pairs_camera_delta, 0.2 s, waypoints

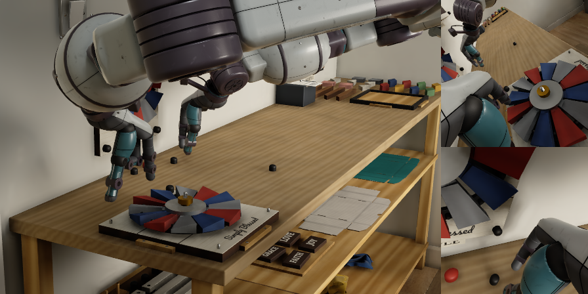R -89 -7 1838, -24 94 23, -28 -30 91, 14, tips 21 34 153, 23 82 155, 9 54 93. L -171 68 1381, -2 96 26, -42 23 -88, 85, tips 21 14 152, 22 -129 153, 8 -54 93. Base. Camera 531, 2 -96 -27

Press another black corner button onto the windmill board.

R: position x=-17 y=+10 z=-1 rotation rx=+0.0 ry=+0.0 rz=-0.1 grip=+1 thumb thumb_x=+0 thumb_y=+0 thumb_z=+0 index index_x=+0 index_y=+0 index_z=+0 middle middle_x=+0 middle_y=+0 middle_z=+0 | L: position x=+0 y=+1 z=+0 grip=+1 thumb thumb_x=+0 thumb_y=+0 thumb_z=+0 index index_x=+0 index_y=+0 index_z=+0 middle middle_x=+0 middle_y=+0 middle_z=+0 | base forward=+0 left=+0 turn_left=+0.0
